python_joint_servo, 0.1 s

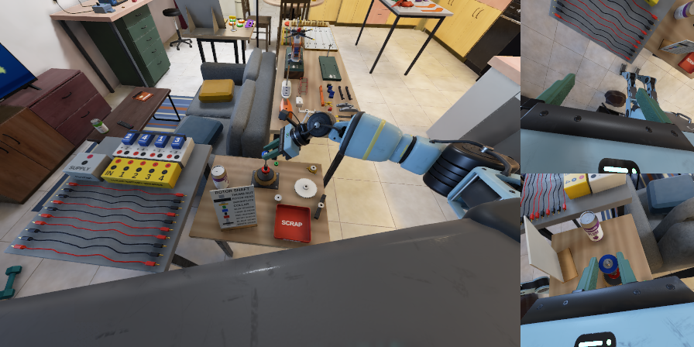R joints 87 41 -77 86 -79 44 -44, 580 -104 184, 21 71 -67, 96 -28 0, 33. L joints 43 118 7 117 126 -100 27, 309 430 510, 0 0 -100, 0 -100 0, 110. Torso joints 433. Base. Head -9 55. Camera 170 -12 652, 56 -9 -82, -16 -99 0
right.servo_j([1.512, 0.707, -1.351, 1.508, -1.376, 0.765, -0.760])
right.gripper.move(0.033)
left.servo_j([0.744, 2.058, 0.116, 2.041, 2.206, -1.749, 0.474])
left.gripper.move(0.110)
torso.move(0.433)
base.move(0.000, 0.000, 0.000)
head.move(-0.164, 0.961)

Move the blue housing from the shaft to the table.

right.servo_j([1.555, 0.767, -1.342, 1.588, -1.354, 0.805, -0.732])
right.gripper.move(0.020)
left.servo_j([0.744, 2.058, 0.117, 2.044, 2.207, -1.748, 0.476])
